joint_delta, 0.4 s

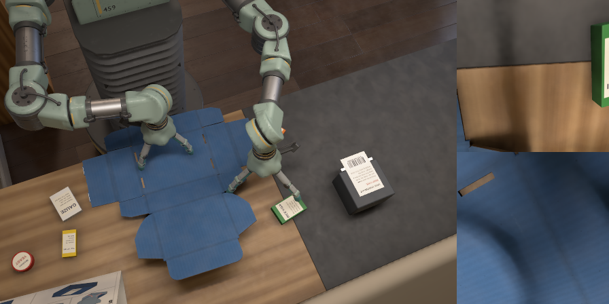R joints 91 18 -93 97 -124 105 107, 489 -29 852, 3 1 -100, -49 87 -1, 142, tips 0 -85 145, 71 42 146, -74 39 146. L joints 91 20 -92 53 -126 96 35, 693 203 865, 21 5 -98, 84 50 20, 142, tips 0 109 127, 95 -55 129, -89 -53 133. Torso joints 274. Base. Camera 1010 -112 2024, -34 20 -92, 37 93 6

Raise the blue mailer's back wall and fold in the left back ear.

R483494489478508492476494t500507503i500499501m508504502 L500496505486507498492500t500500500i501500499m485495486 B500500500
